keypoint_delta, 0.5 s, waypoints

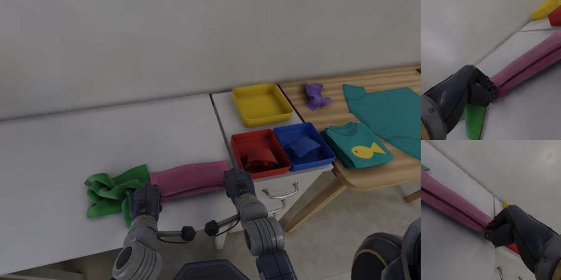R 56 583 285, -9 90 43, -19 -44 88, 1, tips 15 35 125, 21 52 126, 1 51 127, -13 47 121, -27 49 110. L -163 584 239, -9 90 42, 19 43 -88, 1, tips 15 -35 124, 22 -51 126, 3 -52 126, -13 -48 122, -27 -49 110. Base. Head -6 52. Camera 1371, 0 78 62, 100 0 0

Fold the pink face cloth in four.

R502500490500499504502503496t505538481i498476488m504487493r500500500l500501500 L502500489499498505501502497t504465482i496522489m501512493r500500500l500500500 B500500500
